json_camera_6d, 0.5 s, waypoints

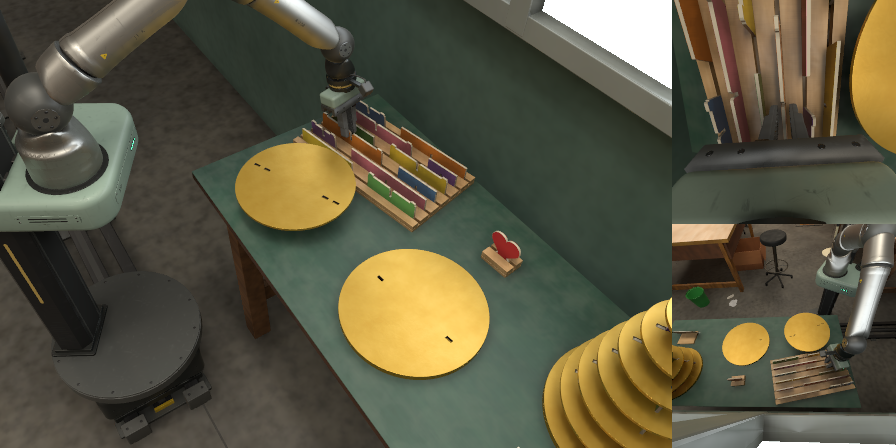R 31 -231 1509, 13 74 66, -71 54 -46, 15. Base. Camera 1054, 0 -65 -76
{"arm": {"position": [0.031, -0.231, 1.509], "rotation": [0.698, 0.410, -0.587, -0.705, 0.538, -0.462], "gripper": 0.015}, "base": [0.000, 0.000, 0.000]}

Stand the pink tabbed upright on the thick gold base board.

{"arm": {"position": [0.059, -0.271, 1.490], "rotation": [0.680, 0.357, -0.640, -0.712, 0.531, -0.460], "gripper": 0.015}, "base": [0.000, 0.000, 0.000]}
